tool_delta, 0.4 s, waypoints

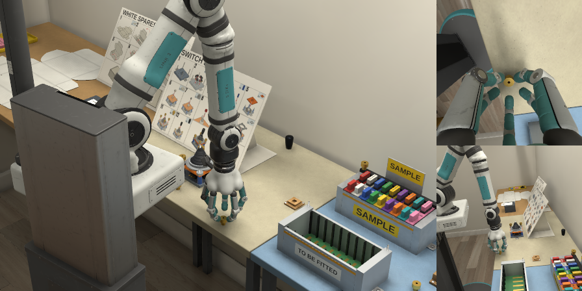R 19 1191 1604, 0 100 0, 93 0 -37, 38, tips 0 -27 147, 26 -8 146, 16 22 147, -16 22 147, -25 -8 147. Base. Camera 2034, 0 52 86, 100 0 0

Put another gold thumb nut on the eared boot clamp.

R501497521501500499486t500503500i497502500m498497500r502497500l503501500 B500500500
